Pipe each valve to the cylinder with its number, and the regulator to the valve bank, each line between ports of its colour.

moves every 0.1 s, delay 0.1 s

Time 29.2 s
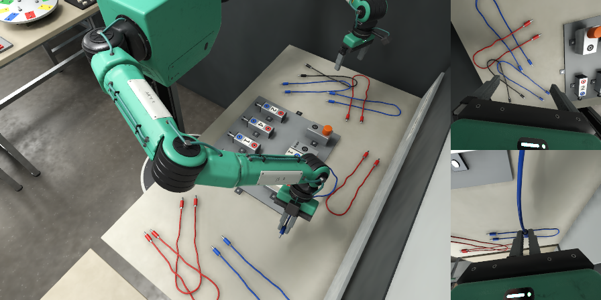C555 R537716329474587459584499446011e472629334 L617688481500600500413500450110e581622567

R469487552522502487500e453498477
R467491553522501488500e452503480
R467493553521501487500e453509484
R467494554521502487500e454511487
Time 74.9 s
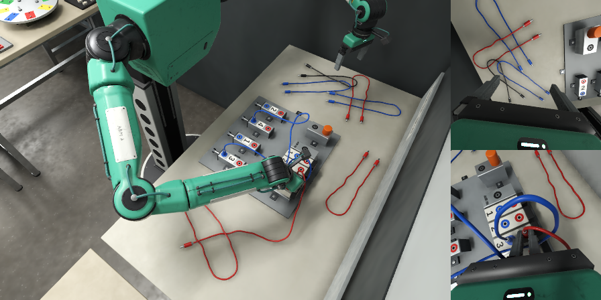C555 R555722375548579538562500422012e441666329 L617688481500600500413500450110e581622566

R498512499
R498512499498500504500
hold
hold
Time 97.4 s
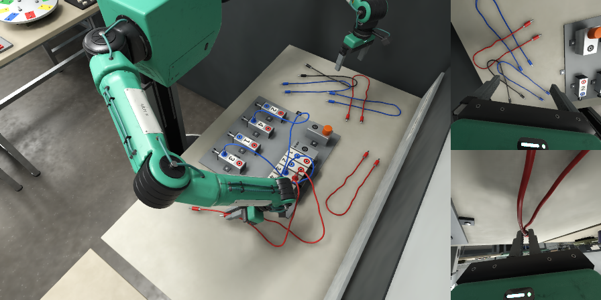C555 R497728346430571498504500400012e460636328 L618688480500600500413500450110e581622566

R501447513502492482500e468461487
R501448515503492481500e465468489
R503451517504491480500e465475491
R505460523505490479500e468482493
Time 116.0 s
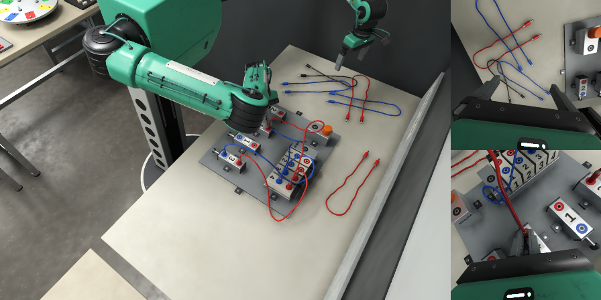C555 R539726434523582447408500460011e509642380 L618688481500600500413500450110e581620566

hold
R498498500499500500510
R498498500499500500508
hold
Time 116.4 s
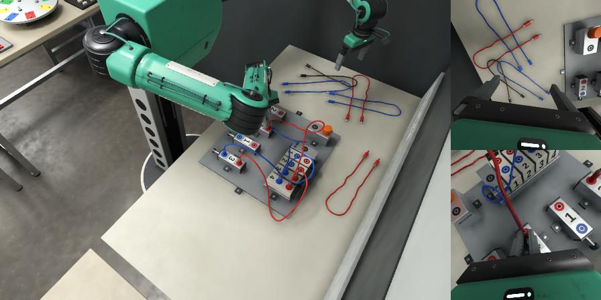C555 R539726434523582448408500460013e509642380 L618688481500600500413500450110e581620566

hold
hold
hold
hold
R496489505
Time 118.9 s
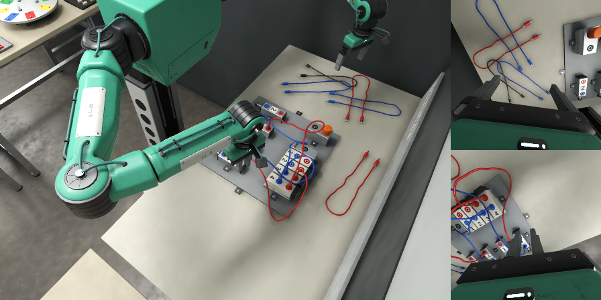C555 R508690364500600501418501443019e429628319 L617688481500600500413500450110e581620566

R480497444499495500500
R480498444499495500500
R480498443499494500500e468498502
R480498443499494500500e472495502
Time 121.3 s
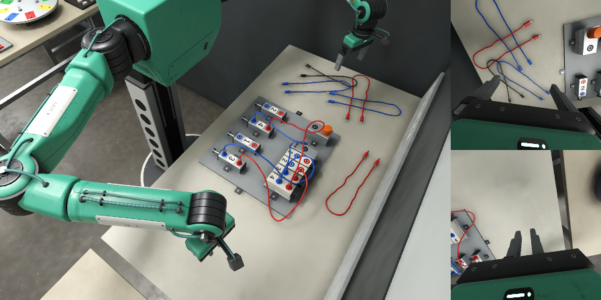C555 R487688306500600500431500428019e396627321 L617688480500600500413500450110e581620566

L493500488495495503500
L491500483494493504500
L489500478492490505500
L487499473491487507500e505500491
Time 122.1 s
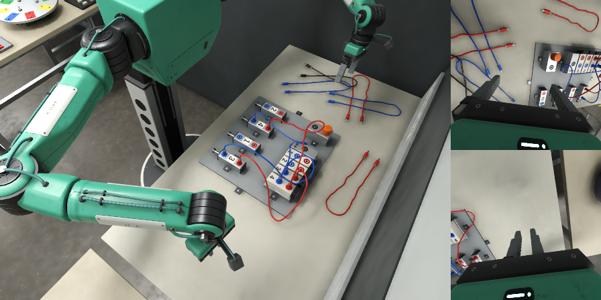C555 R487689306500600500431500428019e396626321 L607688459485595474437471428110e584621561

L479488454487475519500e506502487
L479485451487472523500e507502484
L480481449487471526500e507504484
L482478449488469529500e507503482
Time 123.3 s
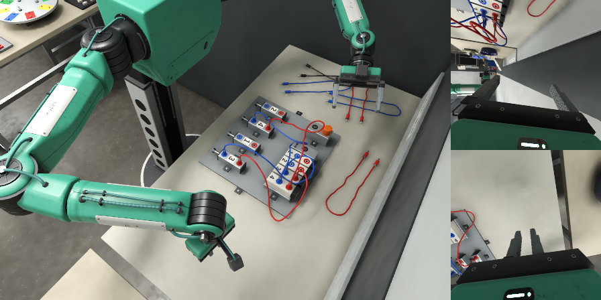C555 R487689306500600500431500428019e396626321 L595663398480532407597496478110e591623540

L520498472497465556500
L521506478498465556500
L521515483498464557500
L520523488499464556500e502510477
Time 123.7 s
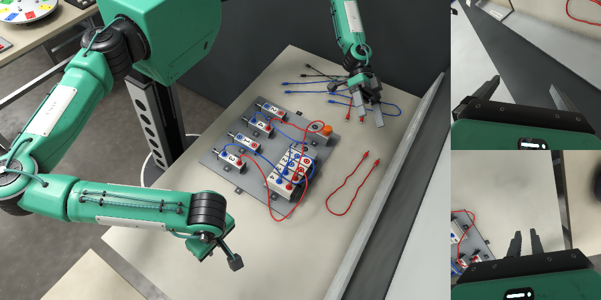C555 R487689306500600500431500428019e395626321 L603663386507525403567571523110e593626531

Re503500499 L516531494499463555500e502506474
L511537499500462552500e501507476
Re504504500 L507545505502460550500e501507474
L506545510505458545500e500505470
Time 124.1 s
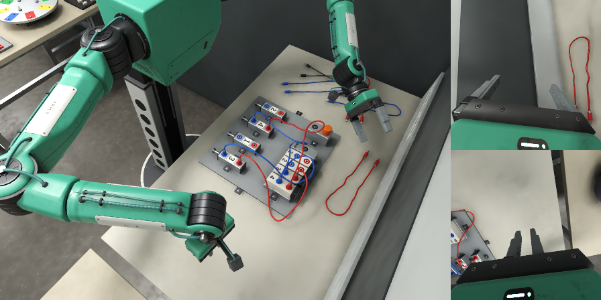C555 R487688306500600500431500428019e395626321 L610678383532543415478590537110e593630521

L506549516511459537500e499504467
L506540519516464527500e498499465
L505533523521469519500e497495464
L502525525524475515500e496494464
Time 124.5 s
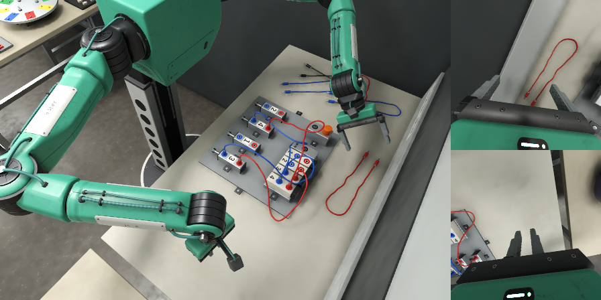C555 R487689306500600500431500428019e395626321 L612697389543574449422559520110e593631509

L497516525524480513500e495493466
L490509524524483512500e494491467
Re503498500 L484504523523485512500e493492468
L481498521521488513500e493493471
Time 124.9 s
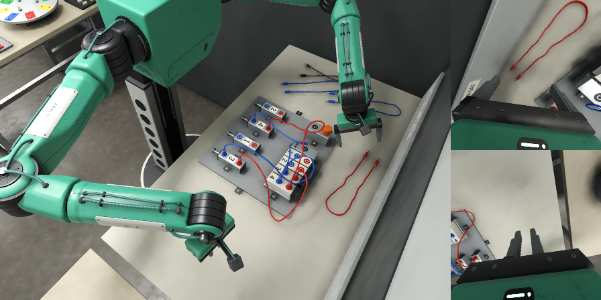C555 R487689306500600500431500428019e395627321 L610704399536593491408537511110e591628496

L479494518519490513500e493494473
L478493516518492512500e493497475
Re504498498 L478489513516493511500e492496477
Re504498499 L479488511514494510500e492496480
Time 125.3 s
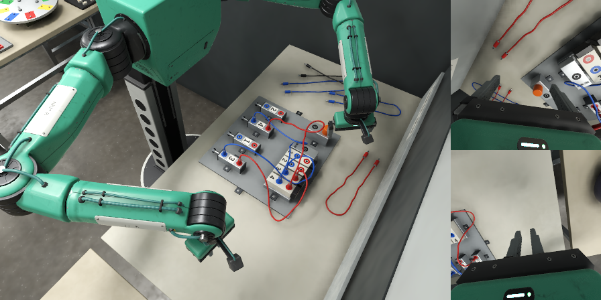C555 R487689306500600500431500428019e395626321 L601702406518596522402517505110e588625485

L481487509512496509500e493497483
Re503504499 L484488507510497508500e494499486
L486490505507498506500e495500488
L489492504506498505500e495500489
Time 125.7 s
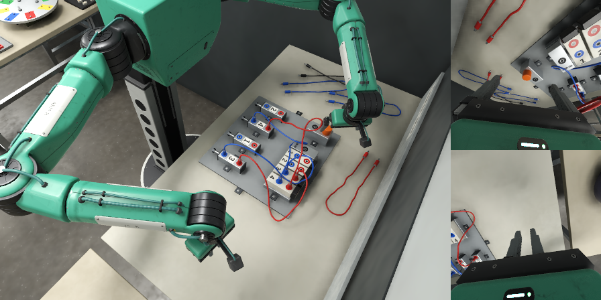C555 R487689306500600500431501428019e395625321 L594697409504592539400504501110e586623479

L493494503504499503500e496500491
L497497503502499502500e498502496
Re503498500 Le498501497
hold
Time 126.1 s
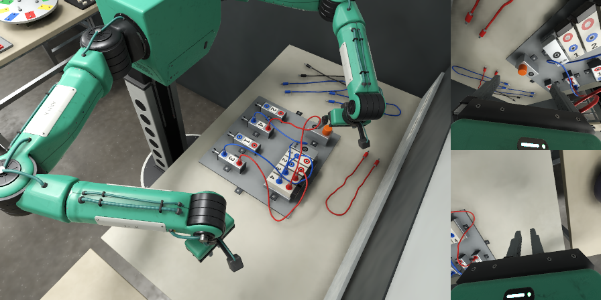C555 R487688306500600500431501428019e395625321 L591695410499590544400500499110e585622477

hold
hold
L499499501
hold
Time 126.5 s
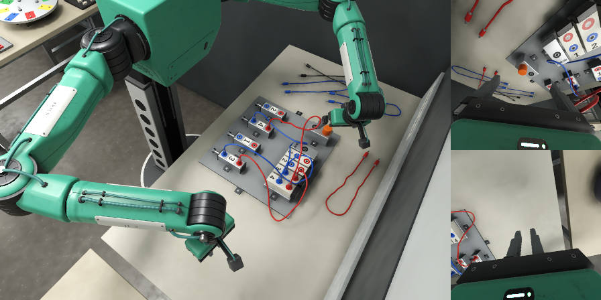C555 R487689306500600500431501428019e395626321 L591695410499590544400500499110e584622477

L500499503
hold
L500500503
hold
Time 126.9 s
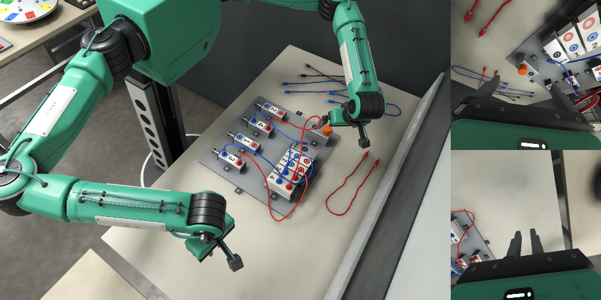C555 R487689306500600500431500428019e395626321 L591695410499590544400500499110e585622477

hold
L505498499503505500500
L511499497506512499483
L518506494509518498500
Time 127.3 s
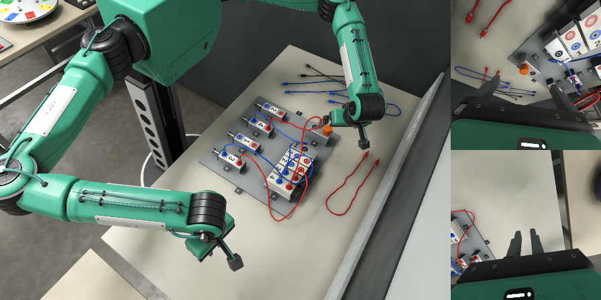C555 R487688306500600500431500428019e395626321 L593695410502589546400500505110e584622476

L523515492512522498460
L526524490513524497500
L528530490513525495475
L529534490513526493500e472526464
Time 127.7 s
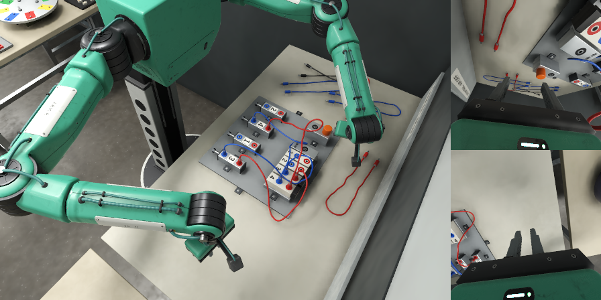C555 R487689306500600500431500428019e395626321 L603703405522579557407500536058e577627463

L528534490512527492487
L527531489511526491500
L526529490509524491500e480537484
L521522492507519493500e485534492
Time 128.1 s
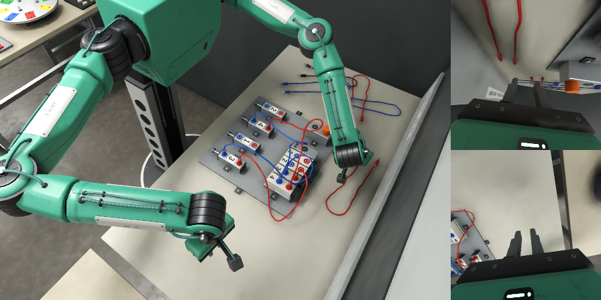C555 R487689306500600500431500428019e395626321 L615718400552564556426500568035e567638451

L514515495505513495500e489526498
L507507498502507497500
L502502501500503498500
hold
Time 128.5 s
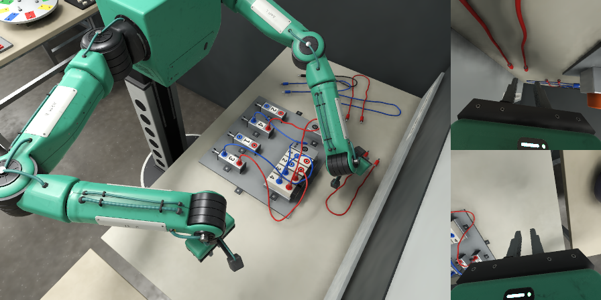C555 R487689306500600500431500428019e395626321 L620723397564558551438500579035e563648450

L499499502
L500500503500500500497
L506504507500500500497
L514509513
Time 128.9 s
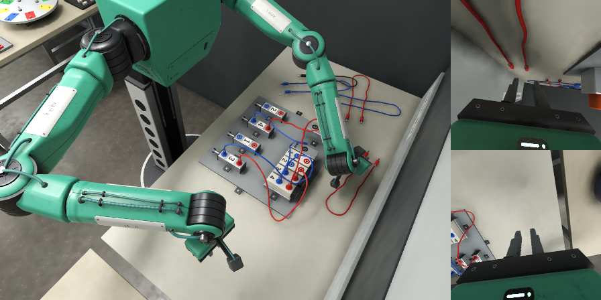C555 R487689306500600500431500428019e395626321 L620724398565557550439500579032e563648450

L520512518
L522514521
L518517518
L513517513
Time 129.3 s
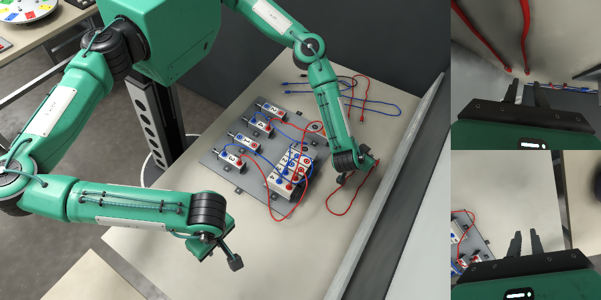C555 R487689306500600500431500428019e395626321 L629730404565557550438500579032e565652453

L506516507
L502512503
L499507502
hold
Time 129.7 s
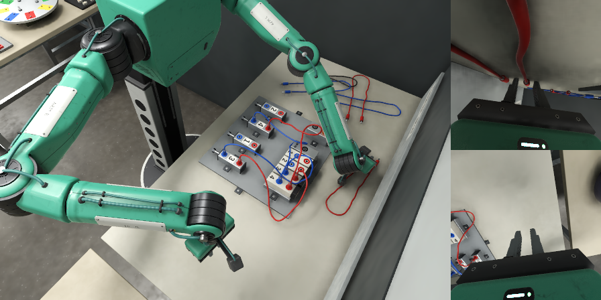C555 R487689306500600500431501428019e395626321 L632736406565557551438500579032e562658453

hold
hold
L498501502499500501468
hold
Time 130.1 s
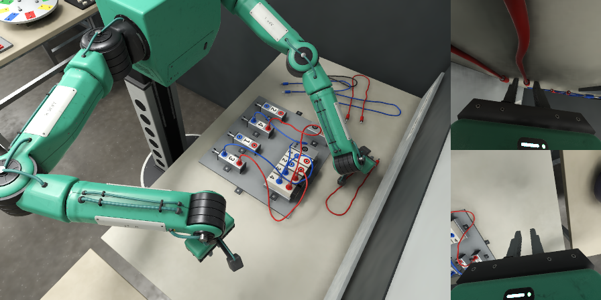C555 R487689306500600500431500428019e396626321 L632736406565557550439500579032e561659453

L499501503
L499501503500500500500
hold
hold
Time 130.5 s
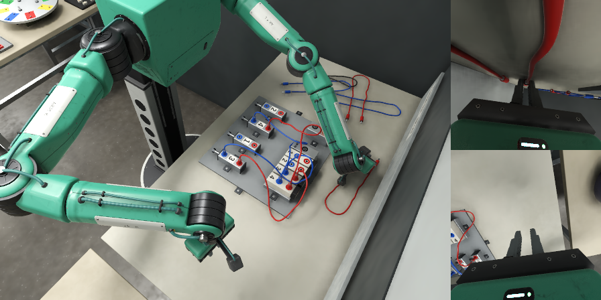C555 R487689306500600500431500428019e396626321 L632736406565557550439500579011e561659453

L499489503499499501500
L497475502498498502500
L493459500495496506500
L486450499491493510500
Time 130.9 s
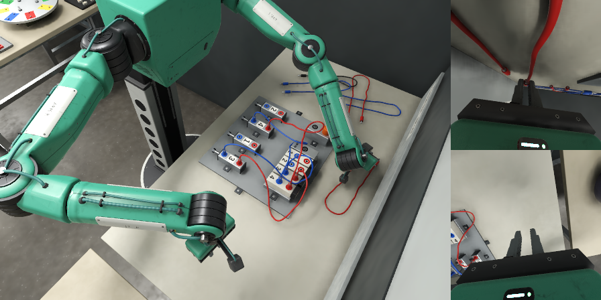C555 R487689306500600500431500428019e396626321 L632731406564558550438500578011e566654455

L481443498488491513500e526456521
L478443496486490515500e521458521
L476445494484489515500e517463521
L473449492482488516500
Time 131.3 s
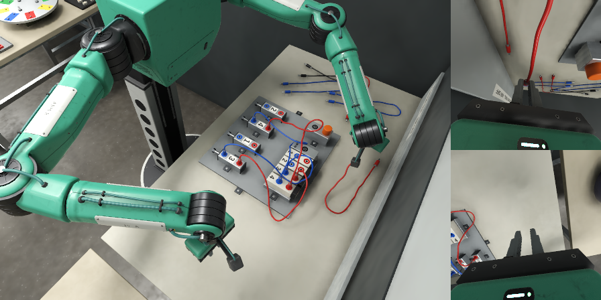C555 R487688306500600500431501428019e395626321 L623707404543578544428501569011e578635465

L465461490480487516500
L457475488479486516500
L452488486478486515500
L449497485477487514500e510511526
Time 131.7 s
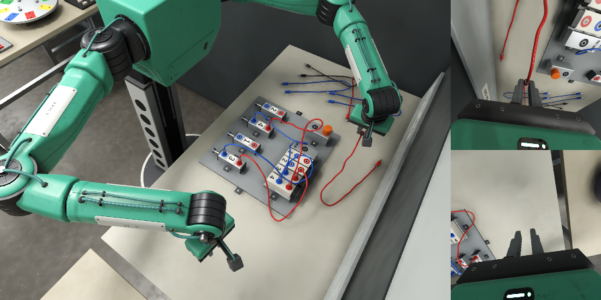C555 R487689306500600500431501428019e395626321 L607692399517596524416501554011e585626477

Re503502499 L448500484476487513500e510514527
L447500483475486512500e508518527
L449504484475487511500e507523529
L451504483474487509500
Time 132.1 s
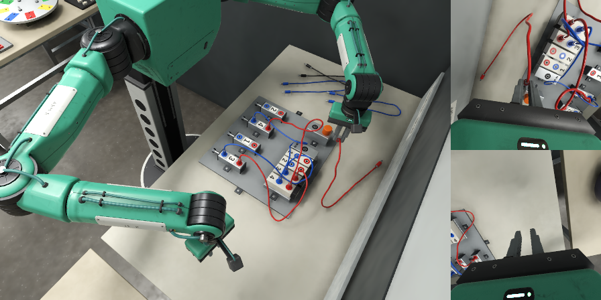C555 R487689306500600500431501428019e395626321 L586692392498600491407501537011e589631489

L454515485474487508500
L459522485474487507500
L467532489477489506500
L476536493482491504500
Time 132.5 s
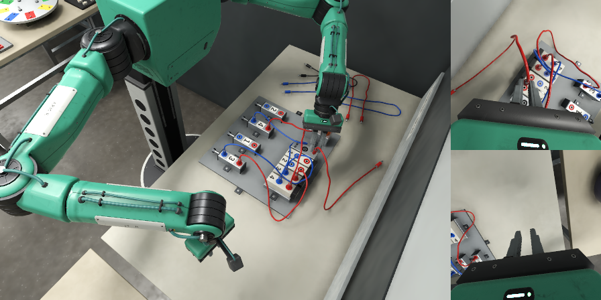C555 R487688306500600500431501428019e395626321 L567700386493589455402501518011e590643501

L486534497489495502500
L494527500
L499515501
L499505501
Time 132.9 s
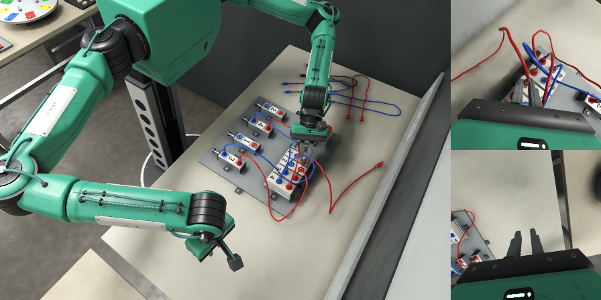C555 R487689306500600500431500428019e395626321 L563713384493582443401500512011e588656506

hold
hold
hold
hold
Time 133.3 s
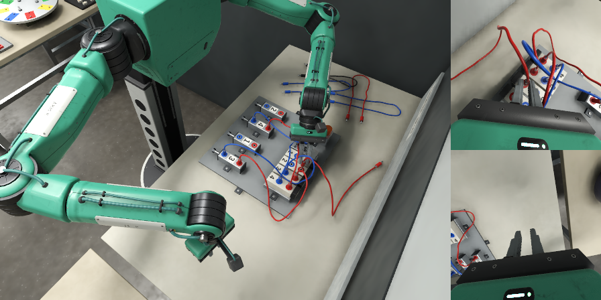C555 R487689306500600500431500428019e395626321 L563713384493582443401500512011e588657506

hold
L500502501
L500506501
L499507501
L499505501
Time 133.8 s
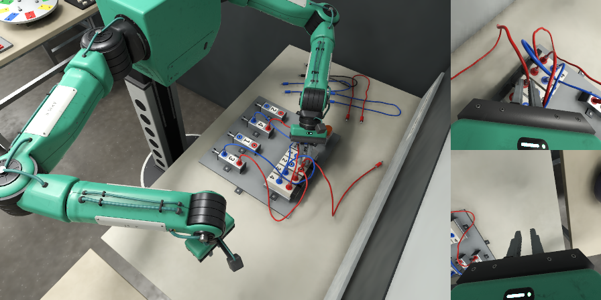C555 R487689306500600500431500428019e395626321 L563715384493582443401500512011e587658505

L500503501
L500502502e500499498
L500502502e500498498
L500502502
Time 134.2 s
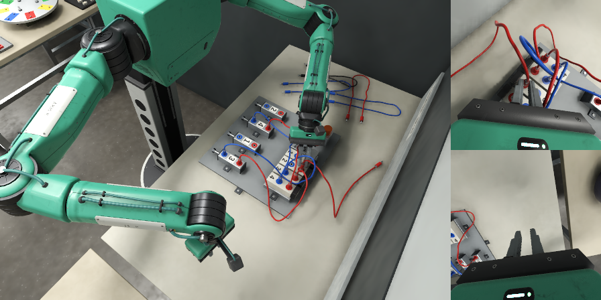C555 R487689306500600500431500428019e395626321 L562717384493582443401500512011e587658505

hold
hold
hold
hold
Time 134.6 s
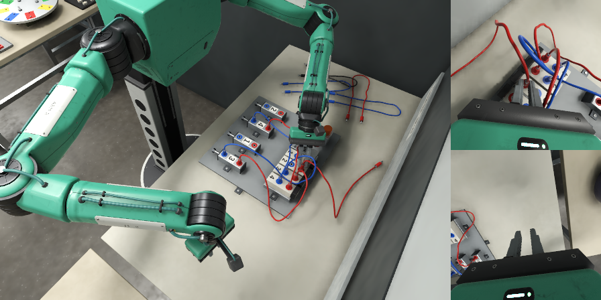C555 R487689306500600500431500428019e395626321 L563717384493582443401500512011e587658505

hold
L499503502
L499507502
L499510502
L499512502501500500500
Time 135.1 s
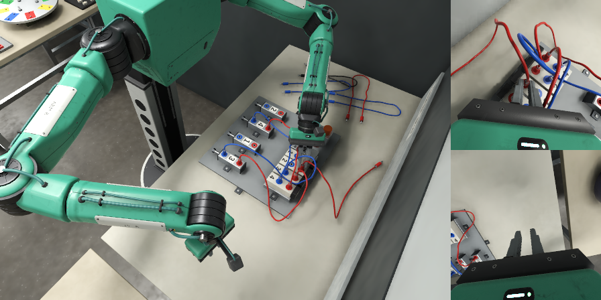C555 R487689306500600500431500428019e395626321 L563719384493582443401500512011e587659505

L499514501504500500500
L499516501506500500500
L499513502500500500500
L499513503494500501500
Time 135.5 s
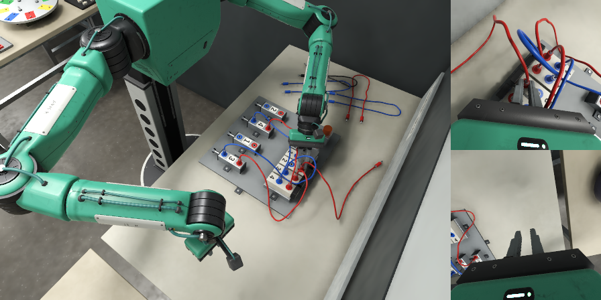C555 R487688306501600500431500428019e396626321 L563720384494583444401501512011e586659504

L499513503498500501500
L499512502505500500500
L499512502
hold
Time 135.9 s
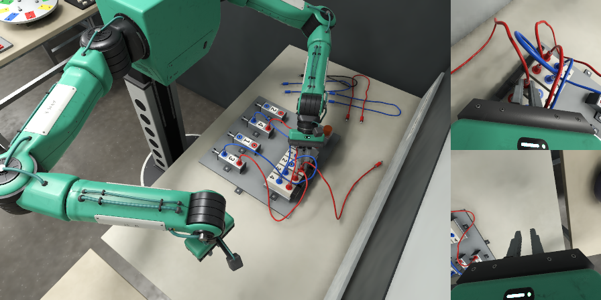C555 R487689306500600500431500428019e396626321 L563720384494580441401501512011e586661506

hold
L499508502
L499504502
L499501502503500500500
L499498502
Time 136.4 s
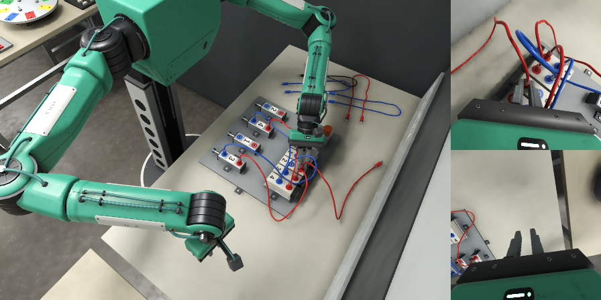C555 R487689306500600500431500428019e396626321 L563720384494581441401501512011e586661506

hold
hold
hold
L499497502500500500510
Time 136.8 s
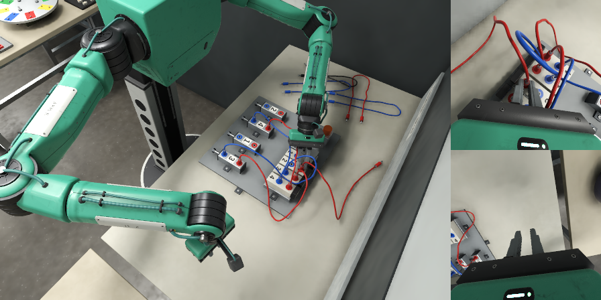C555 R487689306500600500431500428019e395626321 L563720384494582443401501512011e586660505

L499497502500500500509
hold
hold
L500500501
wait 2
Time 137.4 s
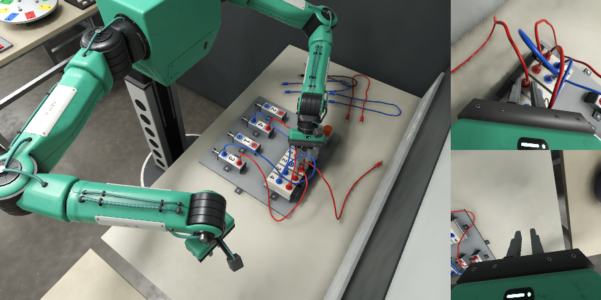C555 R487689306500600500431500428019e395626321 L563720384494582443401501512020e586660505

hold
L500489507
L501477514
L502465518502500500500e509477511
L502459518506500500500
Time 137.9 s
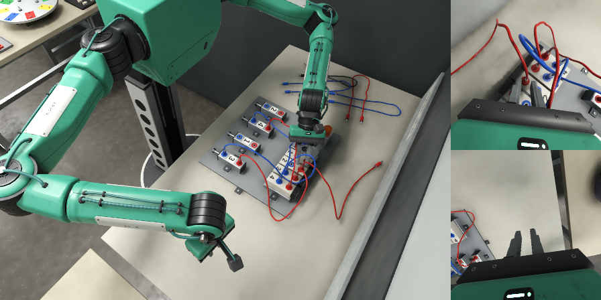C555 R487689306500600500431501428019e396626321 L563715386494582443401501512020e588658508

L506455513512503499500
L511458507518506497500
L519471503522511496500
L526488502523515496503
